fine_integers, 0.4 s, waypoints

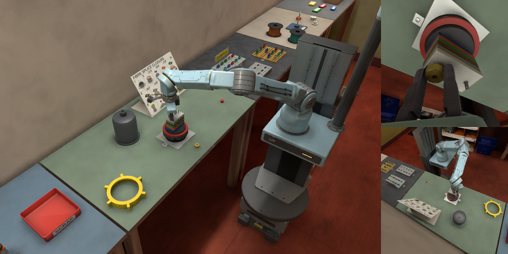R 465 -471 151, -1 1 -100, -69 -72 0, 24. Camera 1303 265 1040, -61 -45 -66, -60 80 0
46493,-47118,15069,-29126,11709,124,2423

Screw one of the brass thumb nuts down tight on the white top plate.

46246,-46408,15067,-24379,19933,125,0
